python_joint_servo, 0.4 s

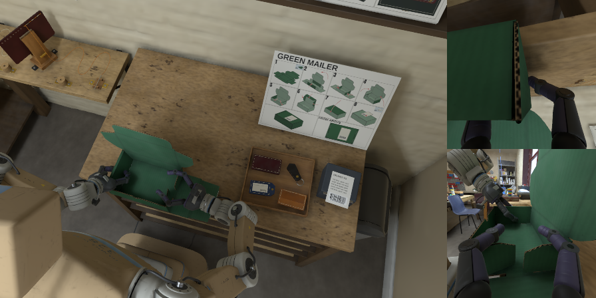R joints 23 24 -35 58 -61 40 86, 366 -73 931, 17 99 -1, 99 -17 0, 59, tips 0 -38 146, 0 37 147. L joints 45 25 -110 111 44 -79 -32, 375 108 887, 68 -9 -73, 14 99 1, 18, tips 0 17 143, 0 -17 143. Torso joints 604. Base. Camera 69 -373 2073, 38 12 -92, 29 -96 0
right.servo_j([0.394, 0.427, -0.616, 1.011, -1.057, 0.694, 1.508])
right.gripper.move(0.059)
right.move_thumb(0.000, -0.038, 0.146)
right.move_index(0.000, 0.037, 0.147)
left.servo_j([0.790, 0.436, -1.913, 1.944, 0.762, -1.378, -0.560])
left.gripper.move(0.018)
left.move_thumb(0.000, 0.017, 0.143)
left.move_index(0.000, -0.017, 0.143)
torso.move(0.604)
base.move(0.000, 0.000, 0.000)

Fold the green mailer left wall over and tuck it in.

right.servo_j([0.410, 0.418, -0.658, 0.945, -1.061, 0.746, 1.483])
right.gripper.move(0.067)
right.move_thumb(0.000, -0.040, 0.145)
right.move_index(0.000, 0.043, 0.147)
left.servo_j([0.743, 0.490, -1.854, 1.969, 0.732, -1.307, -0.555])
left.gripper.move(0.000)
left.move_thumb(0.000, -0.005, 0.134)
left.move_index(0.000, 0.009, 0.133)
